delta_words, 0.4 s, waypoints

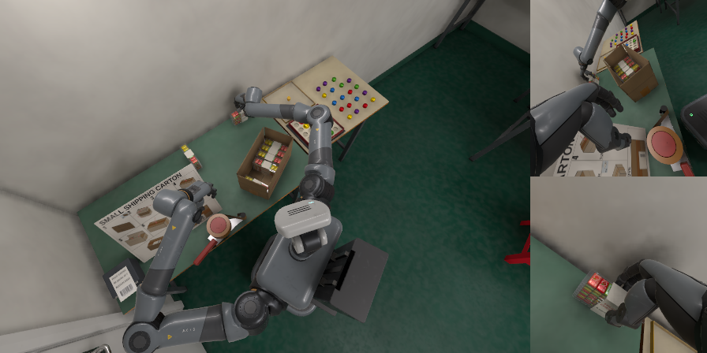R -151 1092 868, 0 100 0, -60 0 80, 46, tips 17 16 124, 26 78 124, 6 78 125, -13 40 67. L -243 888 284, -4 100 -8, -45 -9 -89, 43, tips 17 -17 123, 26 -77 125, 6 -77 124, -13 -40 67. Base. Camera 1968, -2 92 40, 100 2 0

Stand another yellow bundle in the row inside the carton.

R right 0 close 10t500505500i500496500m500495500r500500500 L right 0 open 1t500500500i500500500m500500500r500500500 B500500500
